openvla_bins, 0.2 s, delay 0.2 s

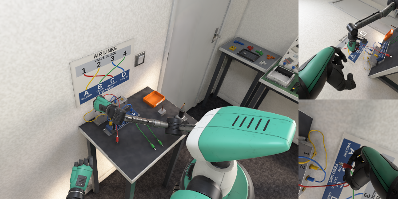R -249 9 1222, -2 -37 93, -99 -12 -7, 1, tips 18 35 106, 19 57 108, 6 45 63, -10 42 56, -22 42 51. L -274 285 971, -27 -14 95, -36 93 3, 22, tips 17 -21 107, 17 -73 107, 6 -44 74, -10 -41 66, -21 -39 60. Base. Camera 1076, 11 -73 -68

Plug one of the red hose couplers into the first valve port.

120 137 155 128 128 128 0 128 128 128 128 128 128 128 128 128 128 128 128 128 128 128 128 128 128 128 128 128 58 128 128 128 128 128 128 128 128 128 128 128 128 128 128 128 128 128 128
